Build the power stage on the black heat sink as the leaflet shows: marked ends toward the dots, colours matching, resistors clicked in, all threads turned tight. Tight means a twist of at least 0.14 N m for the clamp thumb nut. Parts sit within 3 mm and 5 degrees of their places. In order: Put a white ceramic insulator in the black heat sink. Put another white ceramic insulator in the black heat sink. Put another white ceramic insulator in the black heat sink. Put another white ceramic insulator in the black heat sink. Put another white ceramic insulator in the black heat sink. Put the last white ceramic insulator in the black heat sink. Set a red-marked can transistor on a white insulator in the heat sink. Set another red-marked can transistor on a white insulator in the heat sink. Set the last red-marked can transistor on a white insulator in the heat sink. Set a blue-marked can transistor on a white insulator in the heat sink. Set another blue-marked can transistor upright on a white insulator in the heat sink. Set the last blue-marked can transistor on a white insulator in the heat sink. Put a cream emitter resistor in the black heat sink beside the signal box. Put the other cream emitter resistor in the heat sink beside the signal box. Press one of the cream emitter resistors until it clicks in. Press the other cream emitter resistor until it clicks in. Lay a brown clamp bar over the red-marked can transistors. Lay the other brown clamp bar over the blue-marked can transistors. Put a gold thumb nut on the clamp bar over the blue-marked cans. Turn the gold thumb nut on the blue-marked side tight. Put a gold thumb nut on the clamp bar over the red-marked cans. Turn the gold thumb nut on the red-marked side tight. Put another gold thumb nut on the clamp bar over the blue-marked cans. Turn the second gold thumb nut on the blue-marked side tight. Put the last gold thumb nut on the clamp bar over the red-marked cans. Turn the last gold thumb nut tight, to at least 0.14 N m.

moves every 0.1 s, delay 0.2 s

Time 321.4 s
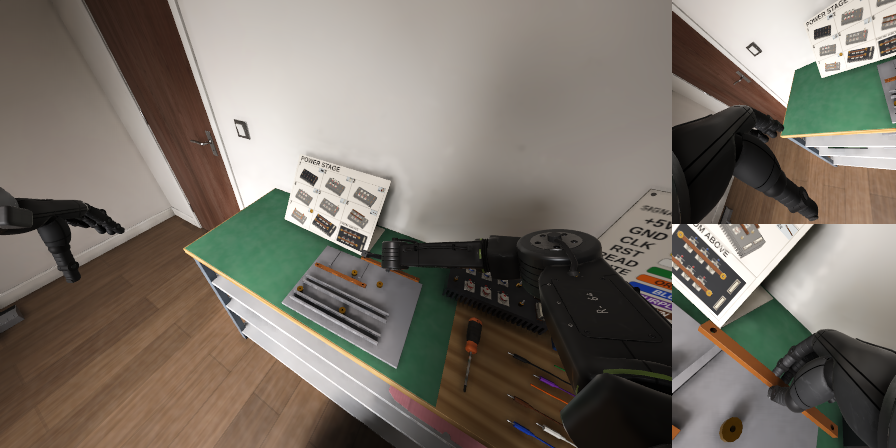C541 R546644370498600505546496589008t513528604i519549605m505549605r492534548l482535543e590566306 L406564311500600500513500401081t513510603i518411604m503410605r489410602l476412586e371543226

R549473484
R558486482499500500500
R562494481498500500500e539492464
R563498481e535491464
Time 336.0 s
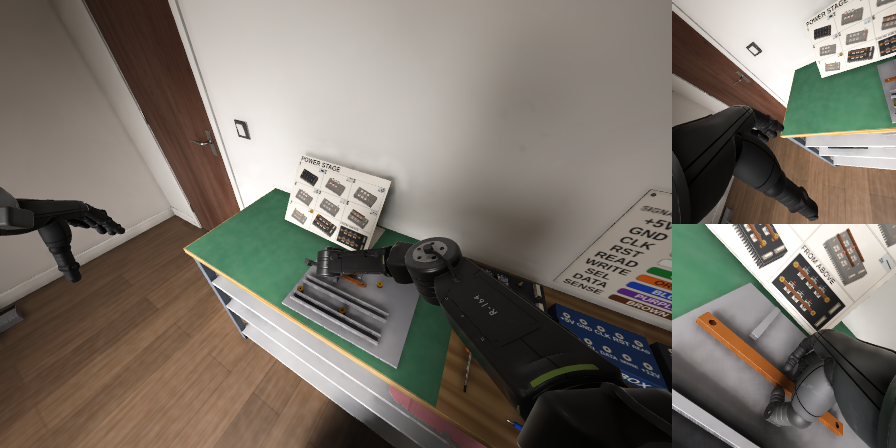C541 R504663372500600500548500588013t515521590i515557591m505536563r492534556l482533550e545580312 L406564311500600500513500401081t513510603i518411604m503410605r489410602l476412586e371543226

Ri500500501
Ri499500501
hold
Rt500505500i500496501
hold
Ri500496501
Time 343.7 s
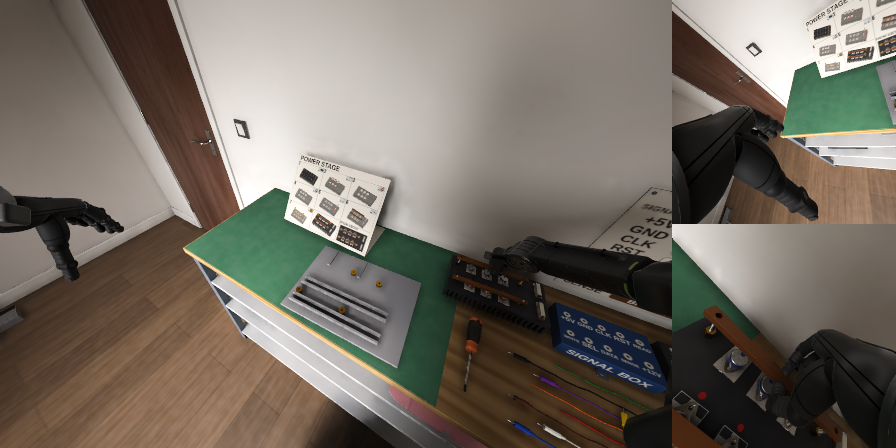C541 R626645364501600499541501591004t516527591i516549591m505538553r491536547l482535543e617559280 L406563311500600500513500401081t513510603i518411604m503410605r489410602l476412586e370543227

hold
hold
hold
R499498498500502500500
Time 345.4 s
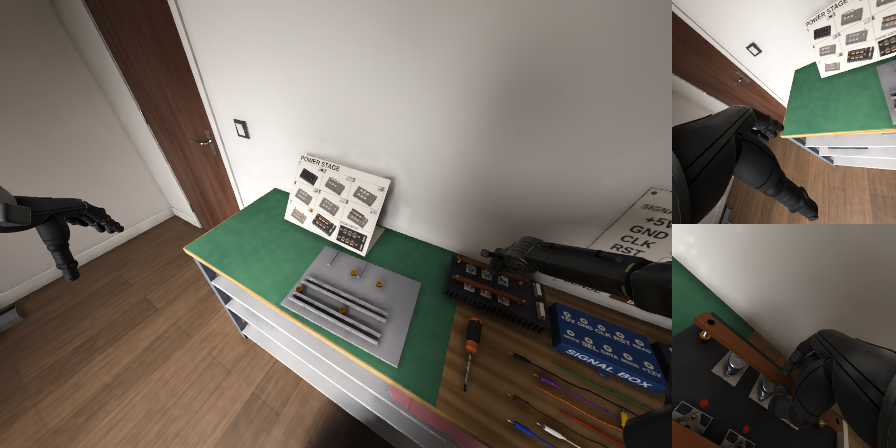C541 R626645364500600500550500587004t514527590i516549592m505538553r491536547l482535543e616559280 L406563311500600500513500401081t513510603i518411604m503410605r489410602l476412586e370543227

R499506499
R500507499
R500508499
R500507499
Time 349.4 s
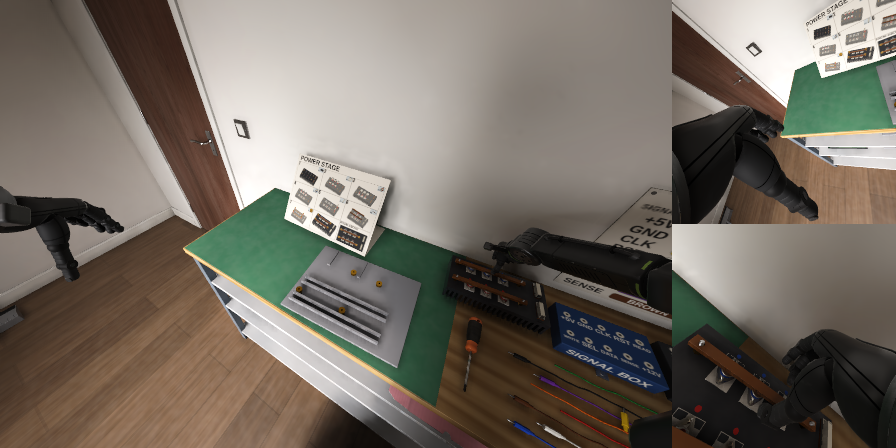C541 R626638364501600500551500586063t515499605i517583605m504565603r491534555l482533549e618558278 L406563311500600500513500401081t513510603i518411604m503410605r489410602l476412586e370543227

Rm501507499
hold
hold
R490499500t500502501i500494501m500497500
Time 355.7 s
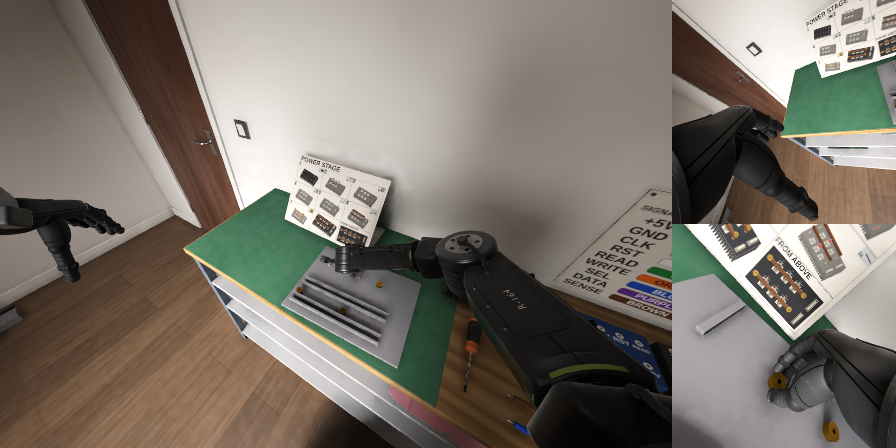C541 R516659372500600500545500589016t512525605i520555605m505553605r491533555l482533550e559576313 L406563311500600500513500401081t513510603i518411604m503410605r489410602l476412586e371543226

Rt501512497
Rr500500497l501500498
Rl501500498
Ri499494499r500500498
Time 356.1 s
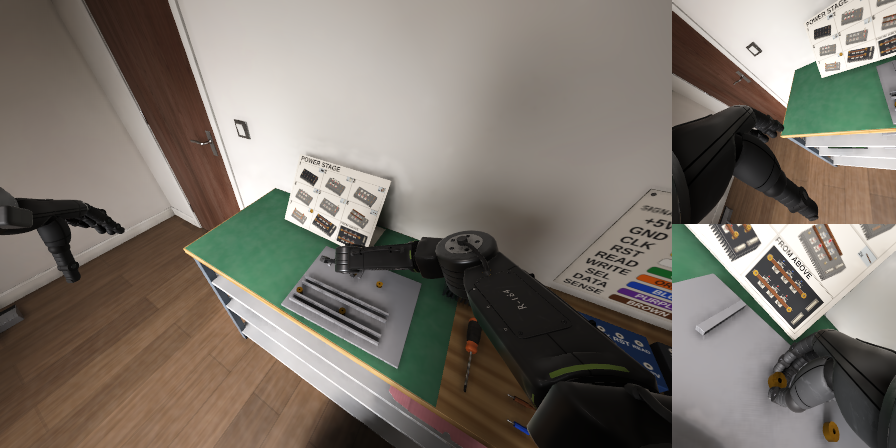C541 R516659372500600500545500589014t512528604i520554605m506553605r491533553l482533548e559576313 L406563311500600500513500401081t513510603i518411604m503410605r489410602l476412586e371543226

Rm499495498r500500498l500500498
Rt502511497r500500498l500500498
Rr500500498
R501498499t502512496i499493498m500495498r500500498l500500498
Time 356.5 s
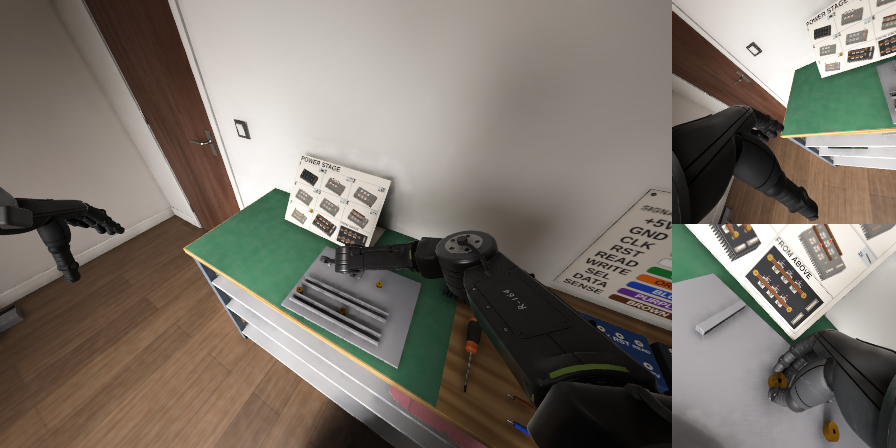C541 R516659372500600500545500589014t512528604i520554606m505553605r492533551l482533546e559576313 L406563311500600500513500401081t513510603i518411604m503410605r489410602l476412586e371543226

R501494499t501512496r500501498
R501488499l500501499
R501479499r500501499l500501499
R503470499t501512496i499492498r500501499
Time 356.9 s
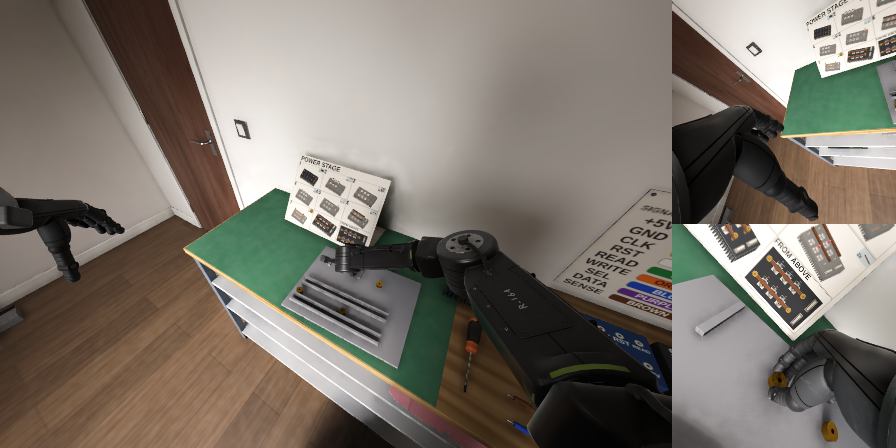C541 R516657372500600500545500589013t512528604i520554606m505553605r492534549l482533544e560575313 L406563311500600500513500401081t513510603i518411604m503410605r489410602l476412586e371543226

R509459499t501513496m500494498l500501499
R518453499500499501500r500501499e527469502
R536460500499497501500t502514495i499492497m500494497
R553472500499496500500r500501499
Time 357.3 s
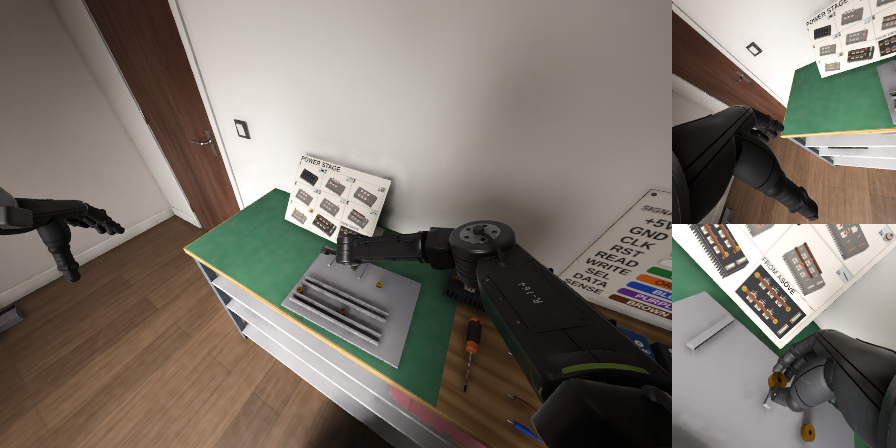C541 R518645372500600501545500589013t512528604i520554606m505553605r492535548l482535543e566568314 L406563311500600500513500401081t513510603i518411604m503410605r489410602l476412586e371543226

R565485500499495500500
R570494500500495500500e552489480
R571498500500495500500e549491477
R571499501500495500500e545493475
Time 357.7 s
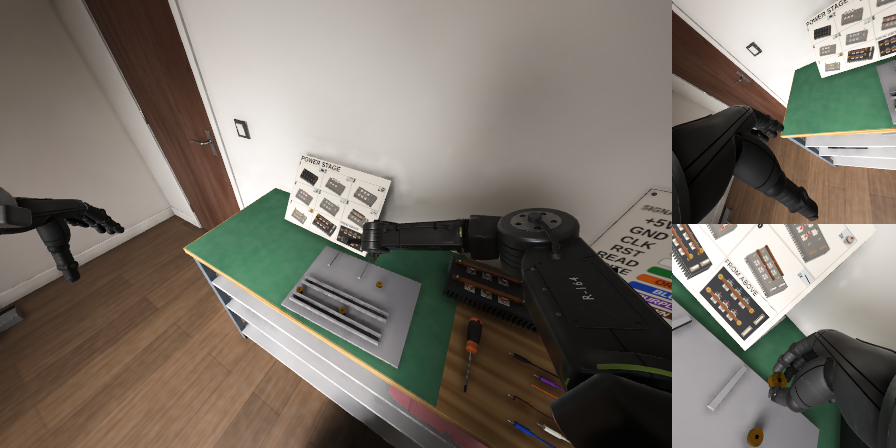C541 R537638372500600500540500592013t512528604i521554605m505552604r492535547l482535543e584561310 L406563311500600500513500401081t513510603i518411604m503410605r489410602l476412586e371543226

R570499501500495500500e542495474
R571500500500495500500e538494473
R571500500500495500500
R571499500500495500500
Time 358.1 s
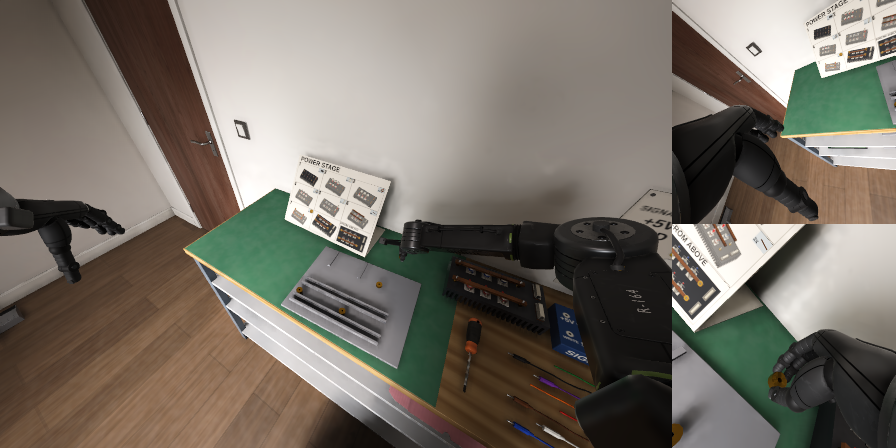C541 R561638373500600500534500594013t512528604i521554605m505552604r492536547l482535543e598559301 L406563311500600500513500401081t513510603i518411604m503410605r489410602l476412586e371543226

R571500500500495499500
R570499500500495499500
R567500501500495500500
R563501500501495500500e513498486
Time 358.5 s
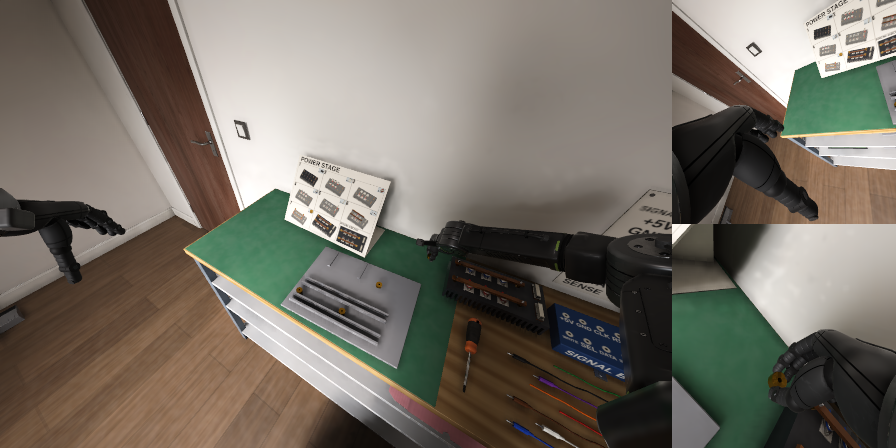C541 R585639374500600499529501596013t512528604i521554605m505552604r492536547l482535543e608559292 L406564311500600500513500401081t513510603i518411604m503410605r489410602l476412586e370544226

R549503500
R534504500501498499500
R520504500
R512503500500499500500
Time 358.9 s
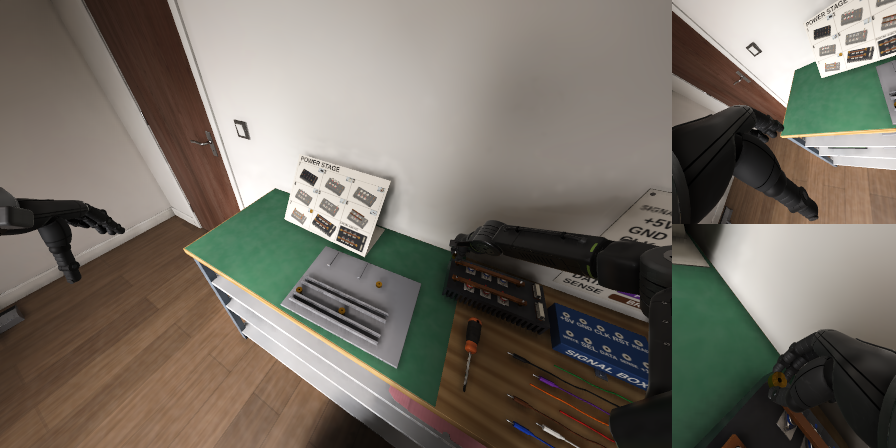C541 R602640374500600500524500597013t512528604i521554605m505552604r492536547l482535543e612558288 L406563311500600500513500401081t513510603i518411604m503410605r489410602l476412586e370543227

hold
hold
R501500498
hold
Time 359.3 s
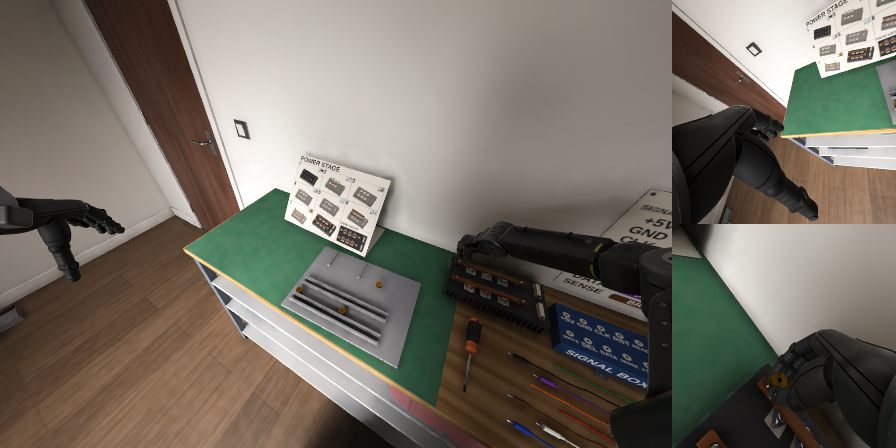C541 R605640374500600500523500597013t512528604i521554605m505552604r492536547l482535543e612558287 L406563311500600500513500401081t513510603i518411604m503410605r489410602l476412586e370543227

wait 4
R499499499
R498499499
hold
hold
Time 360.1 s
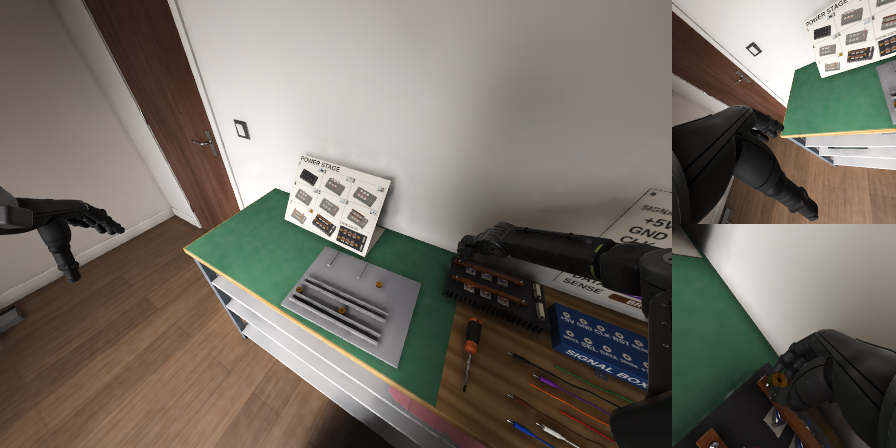C541 R605641374500600500523500597013t512528604i521554605m505552604r492536547l482535543e612558287 L406563311500600500513500401081t513510603i518411604m503410605r489410602l476412586e370543227

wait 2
R500500499
R500502499
R500503499
R500504499
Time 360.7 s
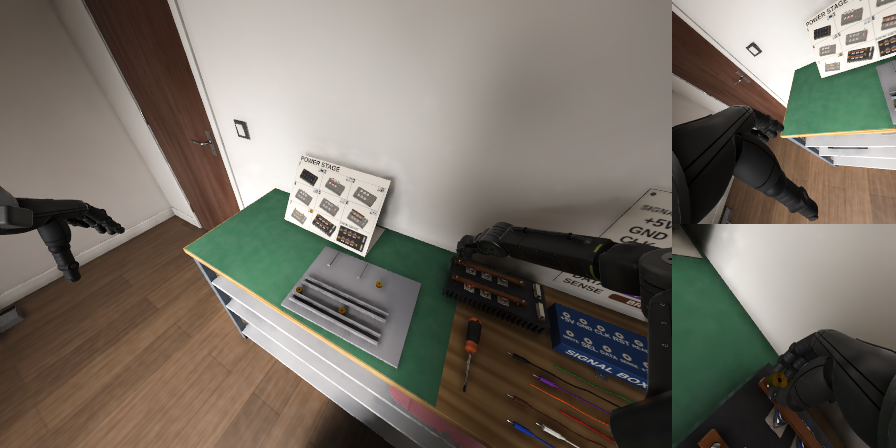C541 R605641374500600500523500597013t512528604i521554605m505552604r492536547l482535543e612558288 L406563311500600500513500401081t513510603i518411604m503410605r489410602l476412586e370543227

R500503499t503514495i498491497r499501500
R500503499
hold
R500501499
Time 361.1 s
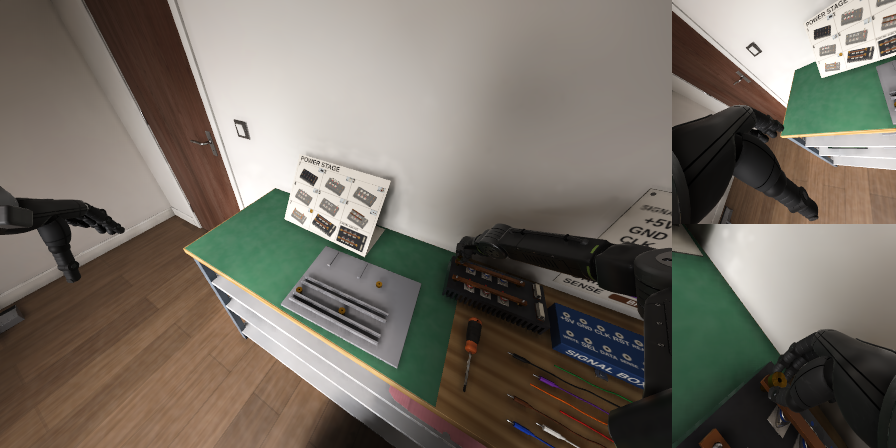C541 R605642374500600500523500597013t513528604i520554605m505552604r491536547l482535543e611559288 L406563311500600500513500401081t513510603i518411604m503410605r489410602l476412586e370543227

hold
hold
R499500499500519500500
R499499499500539500500
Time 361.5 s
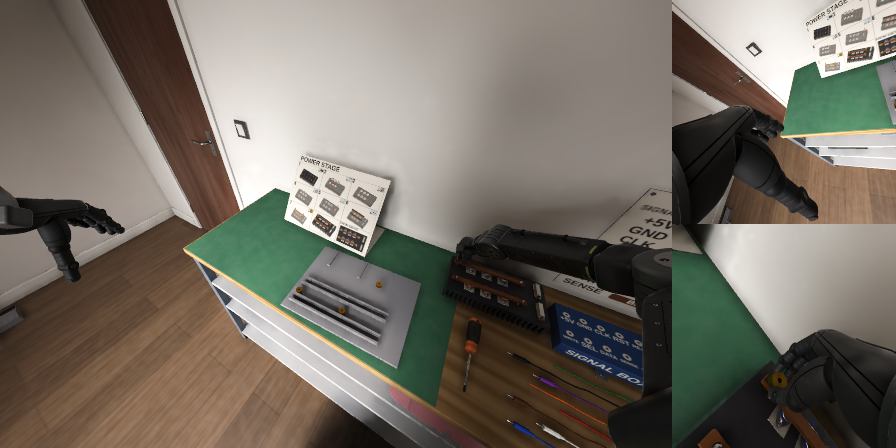C541 R605643374500600500523500597013t513528604i520554605m505552604r491536547l482535543e611559288 L406563311500600500513500401081t513510603i518411604m503410605r489410602l476412586e370543227

R499499500501553499500t503513496i499492498m500495499
R499499500501559499500e474507526
R499499500501560499500
R499499500500560499500
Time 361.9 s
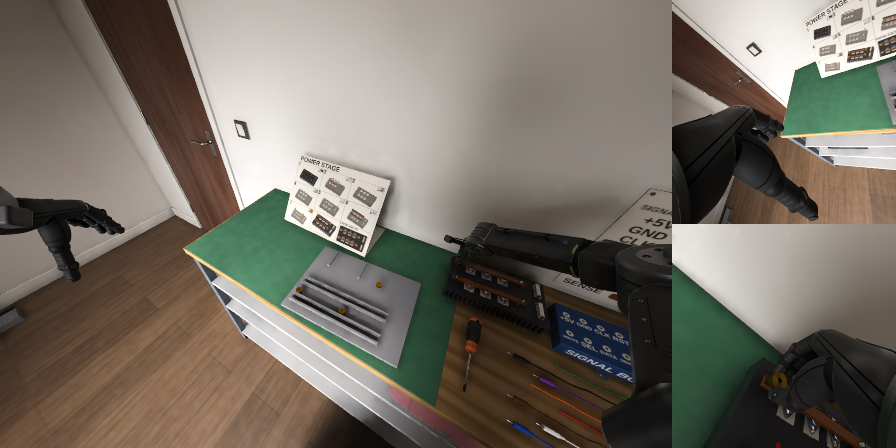C540 R605643374499600500568501574013t512528604i520554605m505552605r491536547l482535543e607561293 L406563311500600500513500401081t513510603i518411604m503410605r489410602l476412586e370543227

R500499500500560499500e453514535
R500499500500557499500
R499499499500541499500
R499499499500523500500
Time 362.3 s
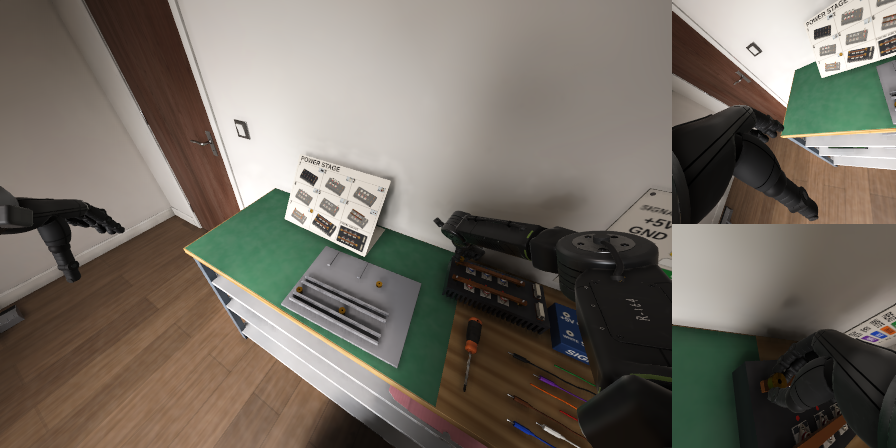C541 R606643375500600500599500514013t511527605i520552605m505552605r491536547l482535543e593565304 L406563311500600500513500401081t513510603i518411604m503410605r489410602l476412586e371543227

hold
R500499499500503500500
hold
hold
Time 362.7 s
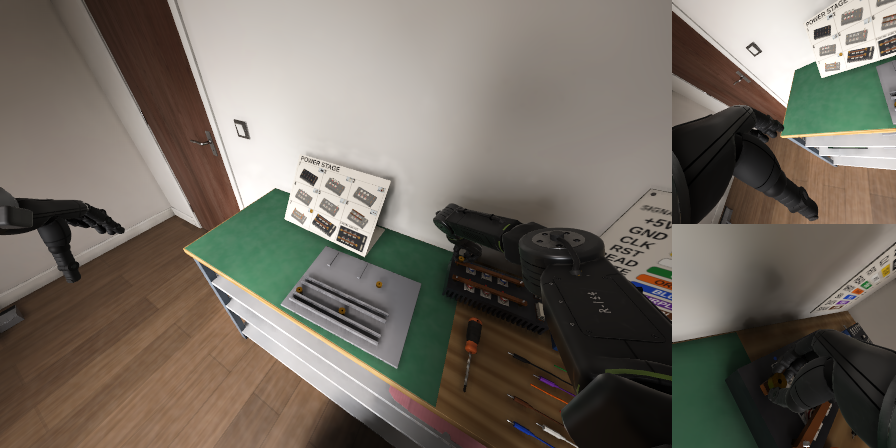C541 R605643375500600500600500494013t511527604i520553605m505552605r491536547l482535543e588567306 L406563311500600500513500401081t513510603i518411604m503410605r489410602l476412586e370543226

hold
R500499499500499500500t502507498i499497499m500497499
R500499499500496500500t500499500i500499500m500499500
R501499499500484500500i500501500m500501500
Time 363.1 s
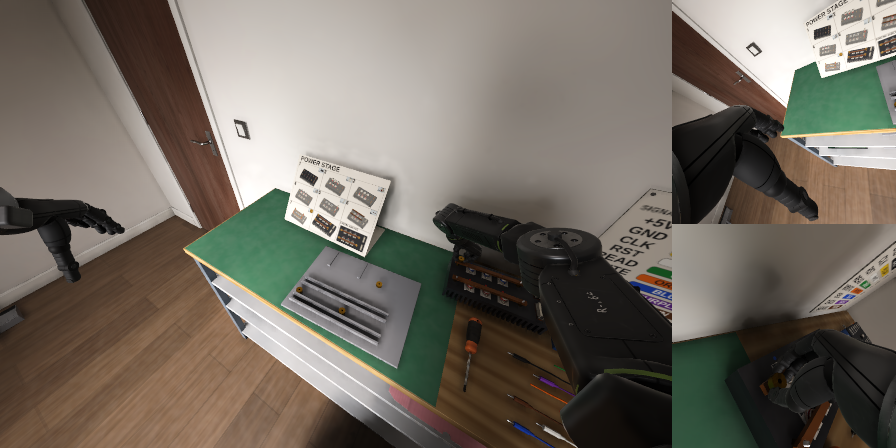C541 R605643375500600500600500494013t511527604i520553605m505552605r491536547l482535543e587568307 L406563311500600500513500401081t513510603i518411604m503410605r489410602l476412586e371543227

R500500499500469500500t500498500i500501500m500502500
R500500499500452500500t500498500i500502500m500503500
R500500498500440500500t500498500i500503500m500503500e544484469
R500500498500433501500t500497500i500503500m500504500
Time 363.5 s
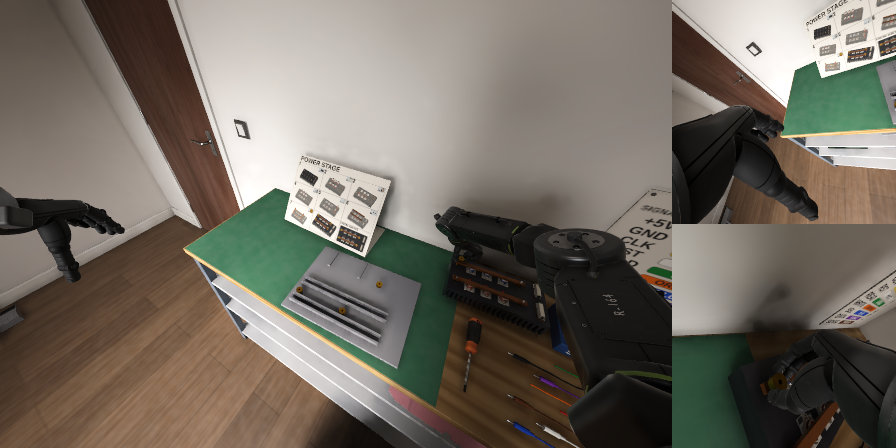C541 R605643375501600500597500524018t511524605i520555605m505555606r491536547l482535543e596565302 L406563311500600500513499401081t513510603i518411604m503410605r489410602l476412586e371543226

R500499497500430501500i500501500m500502500
R500499497500434501500t500498500e528490472
R500499497501440501500t501498500r500498502l500499503
R500499498501446501500t501499500i500501500r500499503
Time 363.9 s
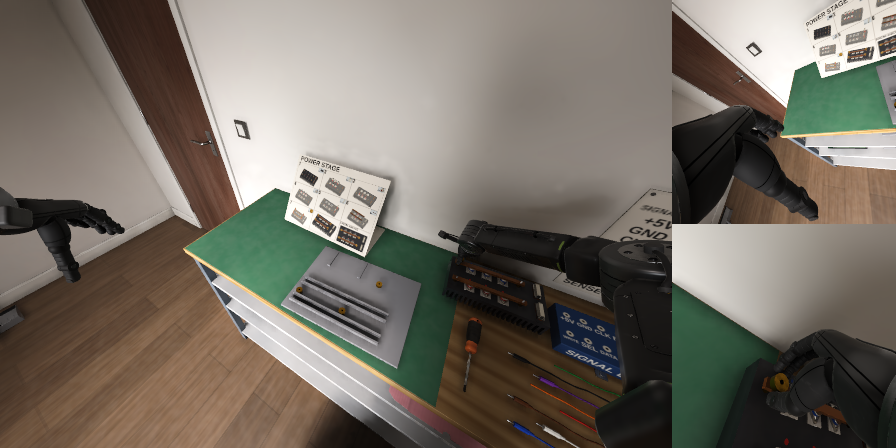C541 R605643375500600499552501585023t511522605i520557605m505558606r491536547l482535543e608561291 L406563311500600500513500401081t513510603i518411604m503410605r489410602l476412586e370543227

R501498500501453500500r500498505l501498505
R502497501502459500500r500500504e504515493
R501498501502462500500l501499503
R501498501501458500500r500500502e495536497
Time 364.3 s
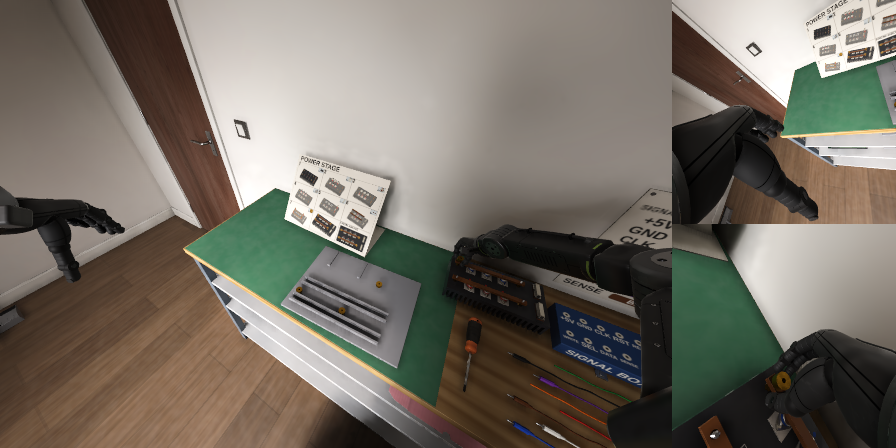C541 R605643374500600498497502600025t512521605i520558605m505558606r491534552l482533547e611561288 L406563311500600500513500401081t513510603i518411604m503410605r489410602l476412586e370543227

R501498500501450501500l500500501
R500499498501448502500r500500502l500500501
R498499498502462502500l500500501
R497499498r500500501
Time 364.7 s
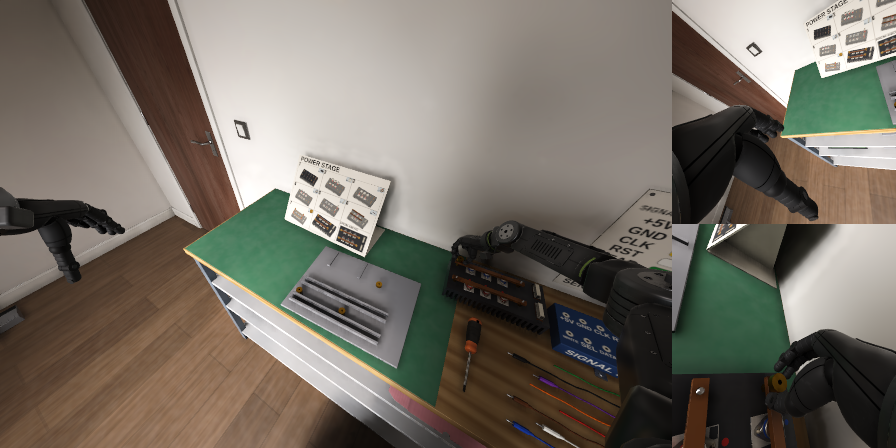C540 R606643375501600498447502585025t512521605i520558605m505558606r491534554l482533549e607572290 L406564311500600500513500401081t513510603i518411604m503410605r489410602l476412586e370543227

hold
R500499498501498500500r500499501
hold
R500499499
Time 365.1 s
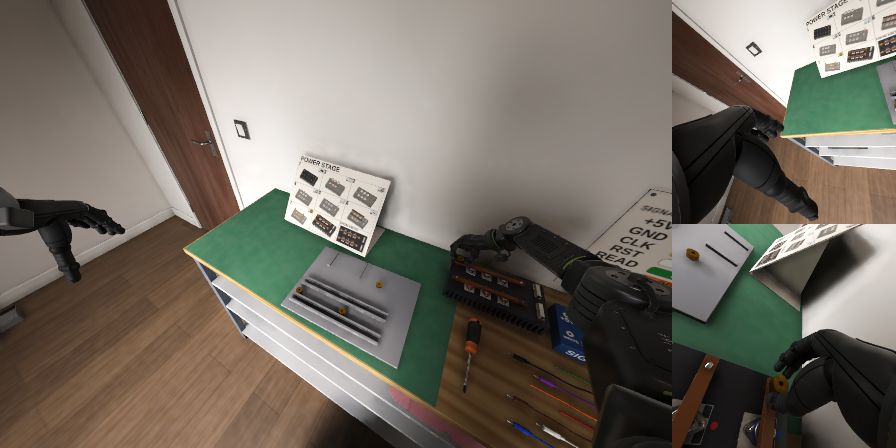C541 R605643375500600500433500574025t512521605i520558605m505558606r491534555l482532550e604575292 L406564311500600500513500401081t513510603i518411604m503410605r489410602l476412586e370544226

Rt501502500i500499500m500498500
Rt501506500i500495500m500494500
hold
Rt500503500i500495500m500494500
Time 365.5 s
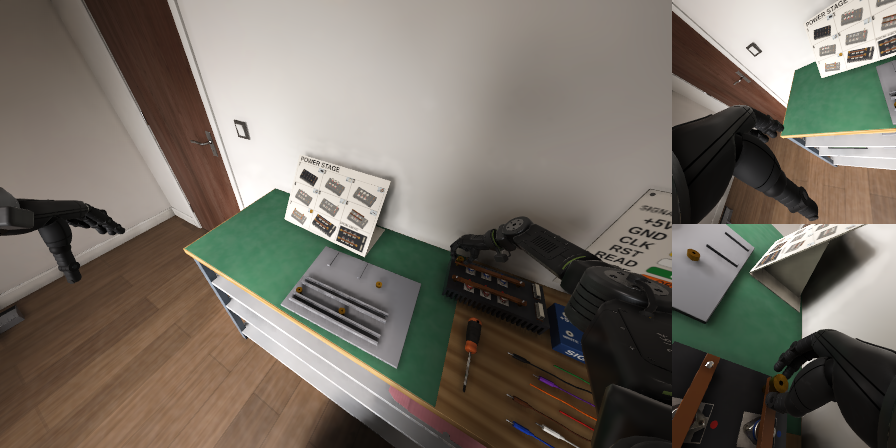C541 R605643375500600500433500574021t513523605i520557605m505556606r491534556l482532550e604575292 L406564311500600500513500401081t513510603i518411604m503410605r489410602l476412586e370543226

Rt500499500i500495500m500494500
Ri500495500m500499499
Ri499494500
Rt501508498i499499499m500496498
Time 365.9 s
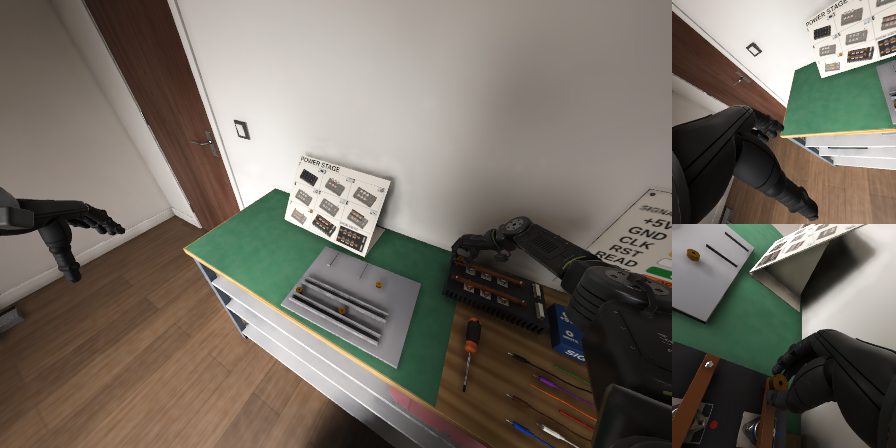C541 R605643375500600500433500574017t512522605i521551606m505552606r491534556l482532550e604575292 L406564311500600500513500401081t513510603i518411604m503410605r489410602l476412586e370543226

Rt501514496i499498498m500494498r500500498l501501498
Ri499497498m500494498
Rt501512497m499494498r500500497
R500499499500514500500i499495499m499493498l500500498
